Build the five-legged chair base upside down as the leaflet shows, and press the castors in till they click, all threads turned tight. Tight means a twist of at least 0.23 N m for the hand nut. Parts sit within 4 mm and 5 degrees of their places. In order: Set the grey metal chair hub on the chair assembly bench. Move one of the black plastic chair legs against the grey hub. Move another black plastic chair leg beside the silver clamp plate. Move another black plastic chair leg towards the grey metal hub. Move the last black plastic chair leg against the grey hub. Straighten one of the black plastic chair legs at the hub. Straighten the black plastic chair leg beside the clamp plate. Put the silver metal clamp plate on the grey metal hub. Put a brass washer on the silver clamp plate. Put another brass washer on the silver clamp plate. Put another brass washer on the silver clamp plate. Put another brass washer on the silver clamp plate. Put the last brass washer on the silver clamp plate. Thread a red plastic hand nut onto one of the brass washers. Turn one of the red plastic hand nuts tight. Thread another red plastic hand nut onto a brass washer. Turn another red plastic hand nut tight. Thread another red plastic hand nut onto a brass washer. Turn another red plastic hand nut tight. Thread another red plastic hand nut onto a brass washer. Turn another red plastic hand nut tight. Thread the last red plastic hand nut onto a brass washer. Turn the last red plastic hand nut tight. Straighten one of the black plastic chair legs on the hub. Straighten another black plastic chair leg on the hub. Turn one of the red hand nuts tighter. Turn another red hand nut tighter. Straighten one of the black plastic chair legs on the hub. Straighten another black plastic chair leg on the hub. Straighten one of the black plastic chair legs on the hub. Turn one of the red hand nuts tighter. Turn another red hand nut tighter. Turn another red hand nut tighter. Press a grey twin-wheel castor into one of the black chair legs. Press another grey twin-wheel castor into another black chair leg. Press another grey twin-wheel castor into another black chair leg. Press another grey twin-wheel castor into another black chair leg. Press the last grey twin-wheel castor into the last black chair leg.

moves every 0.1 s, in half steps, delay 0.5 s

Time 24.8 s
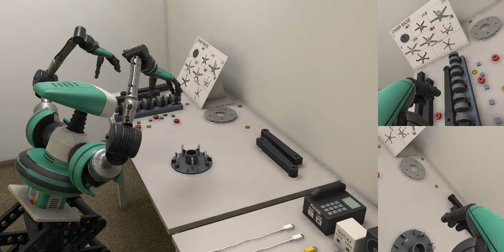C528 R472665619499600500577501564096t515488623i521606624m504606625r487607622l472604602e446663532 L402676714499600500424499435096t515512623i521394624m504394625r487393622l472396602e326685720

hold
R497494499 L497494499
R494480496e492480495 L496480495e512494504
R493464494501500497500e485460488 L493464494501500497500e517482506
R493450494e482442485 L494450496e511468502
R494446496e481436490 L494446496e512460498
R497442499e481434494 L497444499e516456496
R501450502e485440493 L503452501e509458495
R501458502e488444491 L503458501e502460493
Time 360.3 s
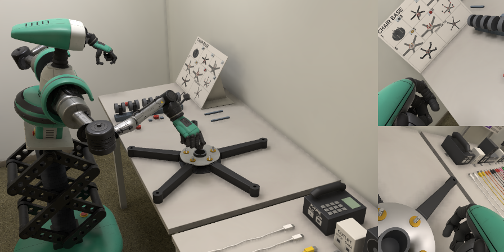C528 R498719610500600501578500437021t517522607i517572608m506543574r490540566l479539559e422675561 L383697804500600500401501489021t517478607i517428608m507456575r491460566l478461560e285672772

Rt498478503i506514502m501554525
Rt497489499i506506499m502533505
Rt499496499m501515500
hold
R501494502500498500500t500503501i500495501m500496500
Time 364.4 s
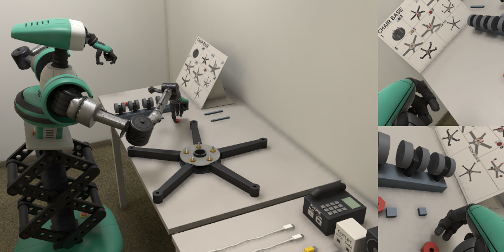C528 R480736714499600500532500595045t515517625i524577625m506577625r490540567l478539560e448696611 L383697804500600500401501489021t517478607i517428608m507456575r491460566l478461560e285672772

Rt500506500i500495500m500495500
Ri500495500m500495500
Rt500505500i500495500m500495500
Rt500504500i500495500m500495500
Rt500504500i500495500m500495500
Rt500505500i500495500m500495500
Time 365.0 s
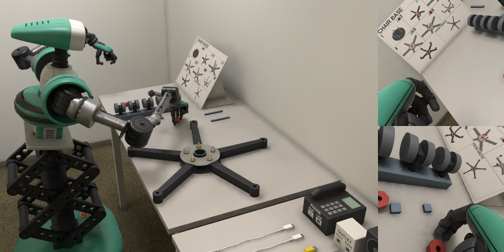C528 R480739714500600500532500595044t515518625i524576625m506576625r490540567l478539560e447698611 L383697804501600500401501489021t517478607i517428608m507456575r491460566l478461560e285672772

Rt500505500i500495500m500495500
Rt500500499i500499500m500495500
Rt500506498i499497499m500498499r500500499
Rt501515496i499494498m500495497r500500497l501500498
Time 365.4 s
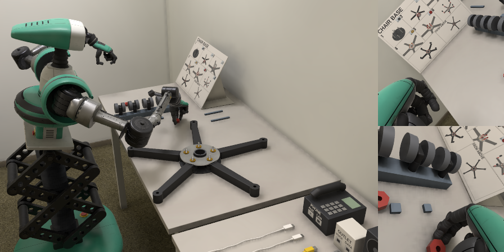C528 R480739714500600500532500595032t515524625i524570625m506570625r490540567l478539560e447698611 L383697804500600500401501489021t517478607i517428608m507456575r491460566l478461560e285672772

Rt501518496i499492498m500494497l501500497
Rr500500497
Rt502515496r500500497l501500497
Rr500500497
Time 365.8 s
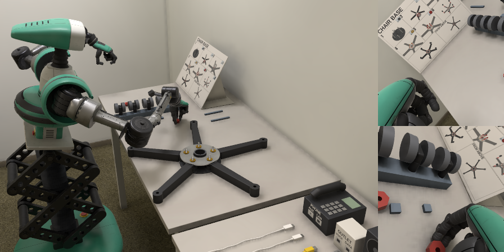C528 R480739714500600500532500595024t515526625i524566626m506565626r490540567l478539560e447698611 L383697804501600500401501489021t517478607i517428608m507456575r491460566l478461560e285672772

Rr500500497l500500498
Rr500500497l500500498
hold
Rr500501498l500501498
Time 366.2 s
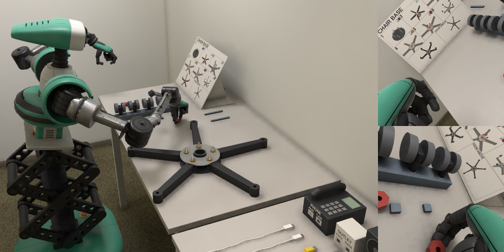C528 R480739714500600500532500595022t515528624i524565626m507565625r490540563l479539557e447698611 L383697804500600500401501489021t517478607i517428608m507456575r491460566l478461560e285672772

hold
R500498500
R500490500r500501498l500501499
R500478500
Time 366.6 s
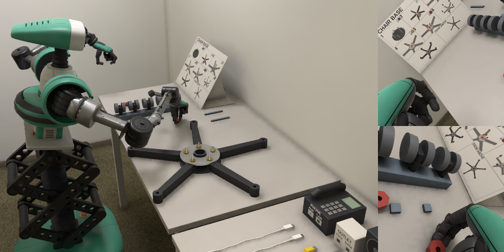C528 R480739714500600500532500595022t515528624i524565626m507565625r490540559l479539554e447698611 L383697804500600500401501489021t517478607i517428608m507456575r491460566l478461560e285672772

R499464498e508480497
R499452498r499502499l500501499
R500440500
R498438501
R498446501
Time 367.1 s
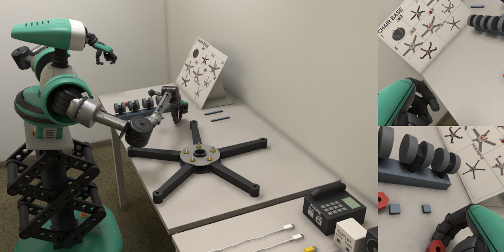C528 R480738714500600500532500595022t515528624i524565626m507565625r490541557l478541552e447698611 L383697804500600500401501489021t517478607i517428608m507456575r491460566l478461560e285672772

R499460498
R499478498
hold
hold
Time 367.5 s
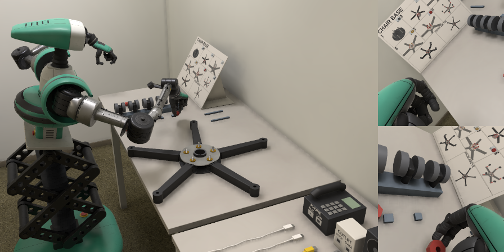C528 R480727714500600501532499595022t515528624i524565626m507565625r490543556l478542551e449694611 L383697804501600500401501489021t517478607i517428608m507456575r491460566l478461560e285672772

hold
B503496500
B509486500
B517475500
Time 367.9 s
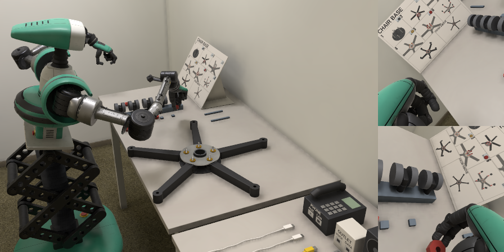C528 R480720714500600501532500595022t515528624i524565626m507565625r490543556l478542551e450691611 L383697804500600500401501489021t517478607i517428608m507456575r491460566l478461560e285672772

B520471500
B517476500
B508487500
hold
hold
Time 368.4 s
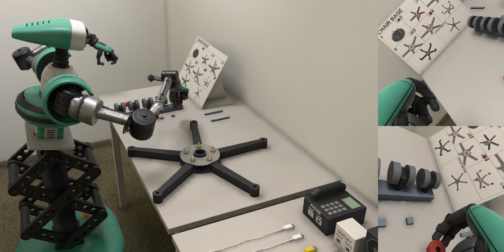C528 R483720712500600500532500595022t515528624i524565626m507565625r490543556l478542551e452691610 L386697802501600500401501489021t517478607i517428608m507456575r491460566l478461560e288672770

hold
hold
hold
hold
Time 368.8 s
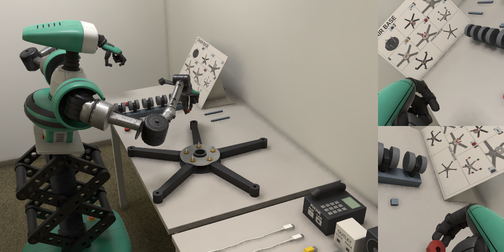C528 R493721705499600501532500595022t515528624i524565626m507565625r490543556l478542551e462691603 L397697795500600501401500489021t517478607i517428608m507456575r491460566l478461560e297672764

hold
hold
hold
R502500499
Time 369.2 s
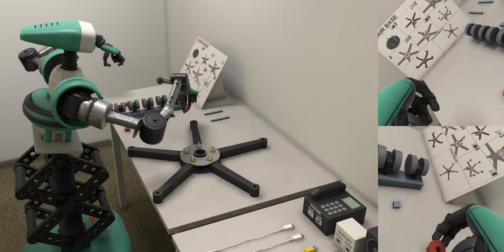C528 R492721705499600501532500595022t515528624i524565626m507565625r490543556l478542551e462691603 L395697795500600500401500489021t517478607i517428608m507456575r491460566l478461560e297672764

R500486496500496500500t502514496i498491497
R498464488500488500500
R500448470500474500500
R501448451500456500500
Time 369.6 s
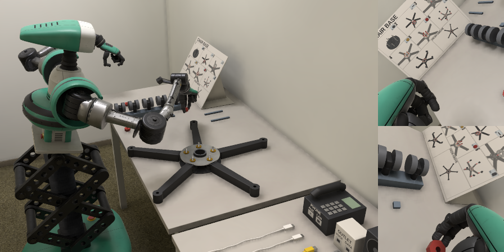C528 R492720706500600500532500595022t515528624i524565626m507565625r490543556l478542551e462691603 L395697796501600500401501489021t517478607i517428608m507456575r491460566l478461560e297672764

R502462435500442500500t502517495i499491497m499493497
R502484429500434500500t503519494i499490497m499492497
R501498427498430501500t503521494i498489497m500491497
R502502425498428501500
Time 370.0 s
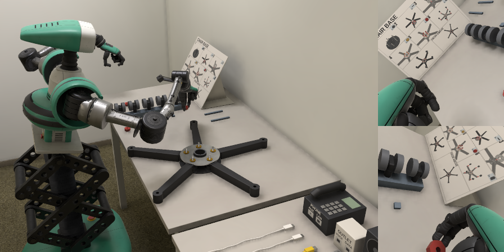C528 R492717705499600501529500596022t515528624i524565625m507565625r490543556l478542551e462689603 L395697796500600500401501489021t517478607i517428608m507456575r491460566l478461560e297672764

R502502425498428501500i498488496
R500502425499428503500t501520493m500491496
R501500427499428503500
R501502427498428501500e507482508
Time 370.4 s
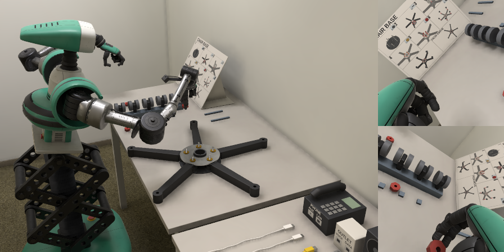C528 R492709693499600501491499600022t516528624i524565625m506564625r490543556l478542551e462687598 L395697795501600500401501489021t517478607i517428608m507456575r491460566l478461560e297672764

R501502427496428501500e506466500
R500502425496430501500e509454497
R499500428496430501500e505446492
R500502430496430500500e506424487
